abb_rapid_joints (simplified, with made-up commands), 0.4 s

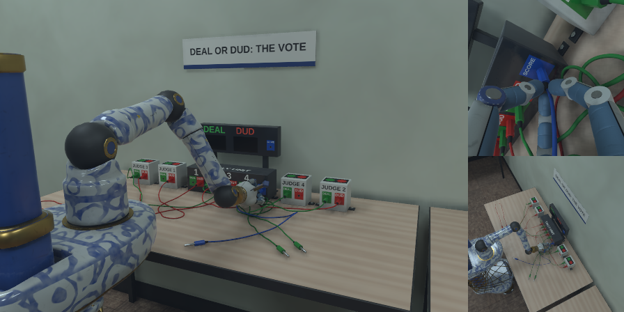R joints -6 74 -30 104 -9 -74 -150, 689 -140 44, 97 -1 -26, -26 0 -97, 7, tips 0 -11 145, 11 6 145, -9 5 145. Torso joints 507. Base. Camera -576 -671 489, 88 43 -21, 44 -90 -2
MoveAbsJ [-6.4,74.1,-30.2,103.8,-9.4,-73.7,-149.8], v10, fine, tool0;
g_MoveTo 6.7;
Set_thumb [0.0,-11.5,145.3];
Set_index [10.6,5.8,145.3];
Set_middle [-9.1,5.3,144.8];
Set_torso [507.0];
Set_base [0.0,0.0,0.0];

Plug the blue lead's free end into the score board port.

MoveAbsJ [-9.2,67.7,-31.3,113.1,-8.3,-72.7,-149.8], v100, fine, tool0;
g_MoveTo 27.0;
Set_thumb [0.0,-20.6,146.5];
Set_index [18.5,10.8,146.9];
Set_middle [-18.4,10.6,146.6];
Set_base [-0.2,0.0,0.0];
